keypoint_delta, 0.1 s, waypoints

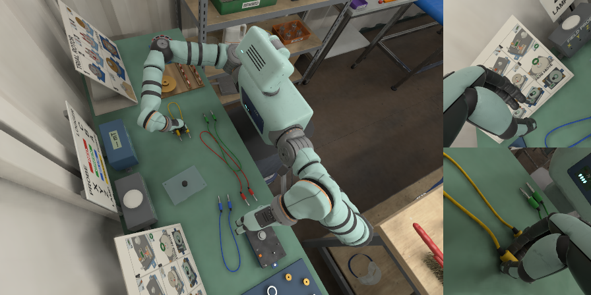R -108 847 479, 0 100 -1, 89 0 45, 9, tips 13 28 105, 17 49 105, 3 49 105. L 128 568 67, 0 100 0, 90 0 43, 23, tips 13 -21 105, 18 -57 105, 4 -57 105. Base. Camera 859, 9 90 43, 99 -10 0

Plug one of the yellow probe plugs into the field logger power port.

R495475491507500509493500493t502518494i500490497m500494497 L500500500504500502496500498t500500500i500500500m500501500 B501501501
